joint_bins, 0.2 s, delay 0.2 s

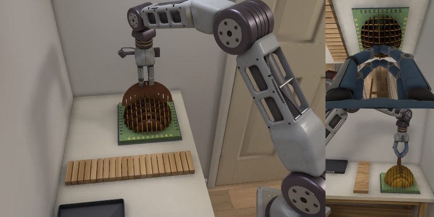R joints 34 36 74 -1 70 36, 839 -369 203, 0 -2 -100, 35 -94 1, 0, tips 18 -6 146, 18 7 146, -18 6 146, -18 -6 146. Torso joints 352. Base. Camera 566 536 854, 17 -75 -64, -97 -23 0

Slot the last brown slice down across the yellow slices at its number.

128 130 131 128 123 128 1 128 128 128 128 128 128 128 128 128 128 128 128 128 128 128 128
